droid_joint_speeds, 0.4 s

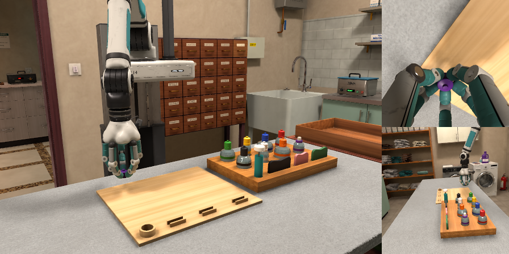R joints 22 50 104 0 26 -13, 531 -195 64, 0 0 -100, 99 -16 0, 19, tips 0 -17 146, 16 -5 147, 10 14 146, -11 14 146, -16 -6 147. Torso joints 857. Base. Camera 1358 -375 382, -88 42 -23, 43 90 -1

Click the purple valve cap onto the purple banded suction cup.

[-0.26, -0.40, 0.25, 0.00, 0.15, 0.26, 0.98, 0.000, 0.000, 0.000, 0.000, 0.000, 0.000, 0.000, 0.000, 0.000, 0.000, 0.000, 0.000, 0.000, 0.000, 0.000, -0.001, 0.000, 0.000, 0.000]
